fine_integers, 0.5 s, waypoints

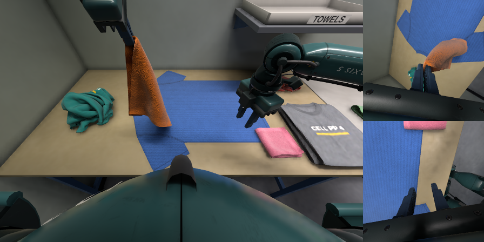R 386 -208 985, 0 -1 -100, -94 -35 0, 34. L 457 125 1200, 52 4 -86, -85 -8 -52, 4. Base. Head 0 50. Camera 107 0 1309, 64 0 -77, 0 -100 0
38551,-20804,98450,25734,-17956,135,3433,45749,12527,120023,-19957,18183,-5212,407,0,0,0,-8,8720

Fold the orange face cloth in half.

38535,-20801,98460,25739,-17959,133,3433,46662,9484,122103,-18726,18850,-6043,0,-1,-7,0,-7,8712
